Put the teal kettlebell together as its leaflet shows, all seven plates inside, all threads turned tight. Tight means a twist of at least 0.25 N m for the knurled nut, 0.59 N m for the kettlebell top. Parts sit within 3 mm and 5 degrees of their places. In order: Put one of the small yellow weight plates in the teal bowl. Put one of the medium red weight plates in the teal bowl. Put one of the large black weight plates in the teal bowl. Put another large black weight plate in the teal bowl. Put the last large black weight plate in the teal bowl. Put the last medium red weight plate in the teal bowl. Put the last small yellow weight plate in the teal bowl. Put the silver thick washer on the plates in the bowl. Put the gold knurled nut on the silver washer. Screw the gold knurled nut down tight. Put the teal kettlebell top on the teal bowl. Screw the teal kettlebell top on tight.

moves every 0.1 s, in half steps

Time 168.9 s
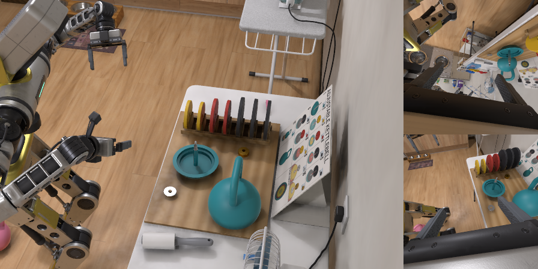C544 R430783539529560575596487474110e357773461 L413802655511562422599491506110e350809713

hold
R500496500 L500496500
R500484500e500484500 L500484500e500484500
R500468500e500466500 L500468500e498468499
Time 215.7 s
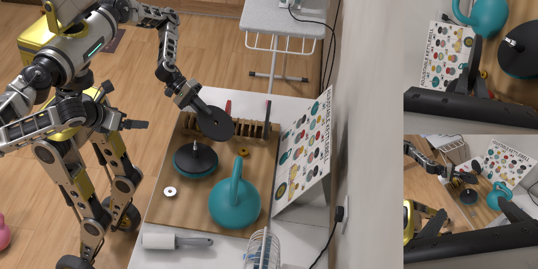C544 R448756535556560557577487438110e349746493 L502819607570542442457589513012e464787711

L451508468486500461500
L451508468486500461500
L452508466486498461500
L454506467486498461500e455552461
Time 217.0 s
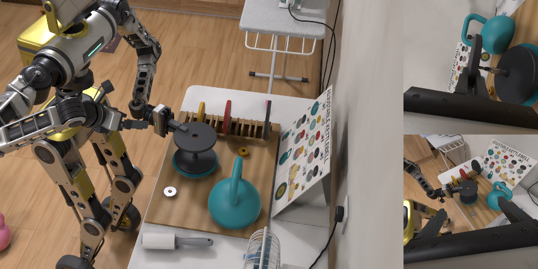C544 R448756535556560557577487438110e349746493 L485827594581499441500600499012e445811697

L500532500498500495500
L498532499
L498534499
L498532499
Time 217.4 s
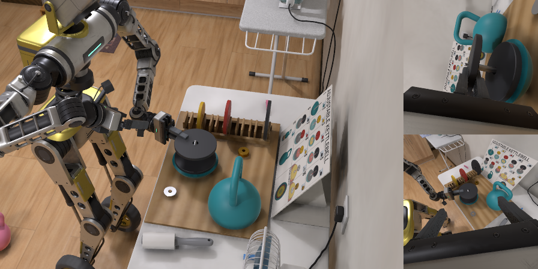C544 R448756535556560557577487438110e349746493 L485836594581500441500600500012e444812694

L500530500
L499528502497500494515
L500514500
hold
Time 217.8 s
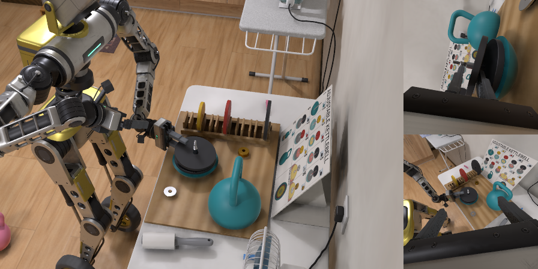C544 R448756535556560557577487438110e349746493 L485843594581499441501600499028e443813692

hold
hold
hold
L491496525
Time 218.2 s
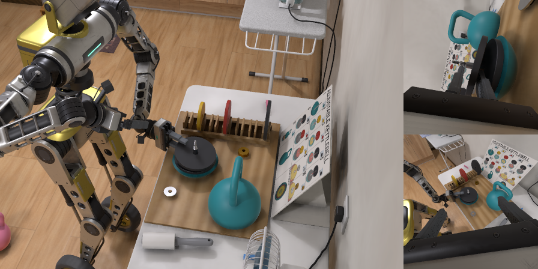C544 R448756535556560557577487438110e349746493 L485843595581498441502600499029e443813692

L483494550498500499507
L478484568500500504500
L479470570503500511500
L499450549507500522500e518448564
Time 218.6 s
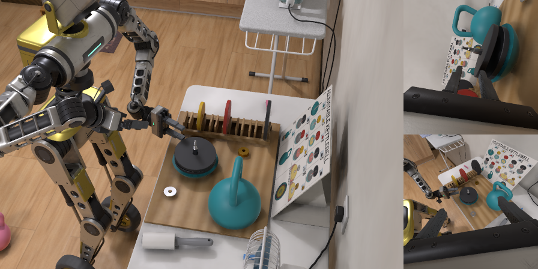C544 R448756535556560557577487438110e349746493 L481837608581504441496600500036e443807704

L523442521510500532500
L542450511513502536500
L552464516512502538500
L560472520510500537500
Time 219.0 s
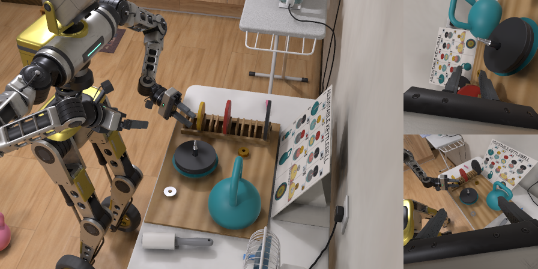C544 R448756535556560557577487438110e349746493 L491827611576530442469595509035e451795713

L563478522510500537500
L567482524513500536500
L567484526512500538500
L569486527512500538500
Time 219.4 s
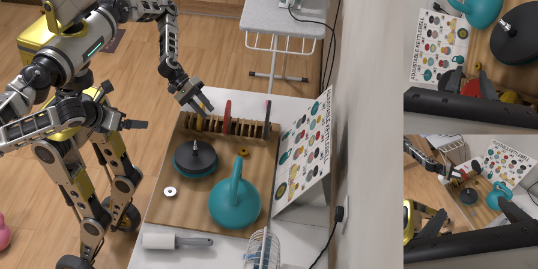C544 R448756535556560557577487438110e349746493 L506823617564555446444582517035e462781717

L571488528514498539500
L572488527512498538500
L572490527512498538500
L573492525511496540500
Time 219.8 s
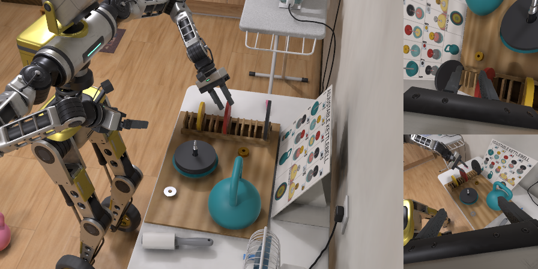C544 R448756535556560557577487438110e349746493 L522820623547575453424561522035e470770716

L572492522511496540500
L574494523510496537500
L574496523510496537500
L574496523512496538500
